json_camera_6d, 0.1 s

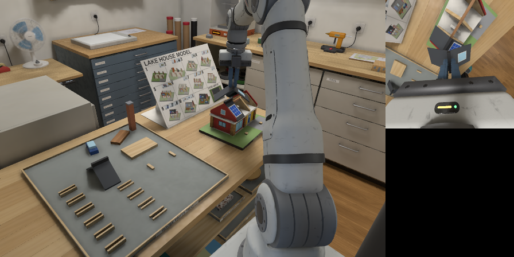R 149 -168 974, -1 86 52, 100 2 -2, 7. Base. Camera 585, 1 -85 -52
{"arm": {"position": [0.149, -0.168, 0.974], "rotation": [0.029, -0.516, 0.856, 1.000, 0.020, -0.022], "gripper": 0.007}, "base": [0.000, 0.000, 0.000]}

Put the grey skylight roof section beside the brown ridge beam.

{"arm": {"position": [0.160, -0.178, 0.999], "rotation": [0.211, -0.503, 0.838, 0.977, 0.115, -0.177], "gripper": 0.000}, "base": [0.000, 0.000, 0.000]}
